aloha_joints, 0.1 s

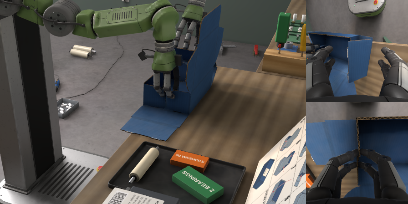R joints -12 -10 68 43 39 -118 -36, 531 -101 811, 8 0 -100, 4 100 1, 0, tips 18 0 144, 18 13 144, -18 8 143, -18 -6 143. L joints 10 -10 77 37 80 -144 -38, 499 175 872, -7 -39 -92, 1 92 -39, 119, tips 19 68 147, 18 -67 147, -18 -67 147, -18 67 147. Torso joints 676. Base. Camera 933 -1233 1409, -33 82 -46, 93 38 1
[0.171, -0.183, 1.350, 0.647, 1.400, -2.507, -0.656, 0.94, 0.019, 0.068, 0.147, 0.018, -0.067, 0.147, -0.018, -0.067, 0.147, -0.018, 0.067, 0.147, -0.218, -0.173, 1.189, 0.745, 0.682, -2.066, -0.621, 0.00, 0.018, 0.000, 0.144, 0.018, 0.013, 0.144, -0.018, 0.008, 0.143, -0.018, -0.006, 0.143, 0.676, 0.000, 0.000, 0.000]

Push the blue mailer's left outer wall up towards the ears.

[0.213, -0.161, 1.173, 0.689, 1.398, -2.354, -0.822, 0.94, 0.019, 0.068, 0.147, 0.018, -0.068, 0.146, -0.018, -0.067, 0.146, -0.018, 0.068, 0.146, -0.220, -0.171, 1.173, 0.746, 0.669, -2.049, -0.627, 0.00, 0.018, 0.014, 0.135, 0.018, -0.004, 0.138, -0.018, -0.005, 0.138, -0.018, 0.006, 0.137, 0.676, 0.000, 0.000, 0.000]
